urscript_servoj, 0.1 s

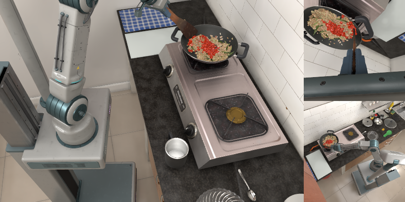R joints -56 21 5 98 -40 37 38, 429 482 354, 55 24 -80, -68 69 -26, 4. Torso joints 594. Base. Camera 353 -588 1100, 0 61 -79, 100 -1 -1
servoj([-0.9852, 0.3591, 0.0801, 1.7114, -0.6932, 0.6464, 0.6675])
rq_move(245)
set_torso([0.594])
set_base([0.000, 0.000, 0.0000])

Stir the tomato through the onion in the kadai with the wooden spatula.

servoj([-0.9400, 0.3623, 0.0596, 1.7725, -0.7090, 0.5598, 0.6570])
rq_move(255)
set_base([0.000, 0.000, -0.0003])
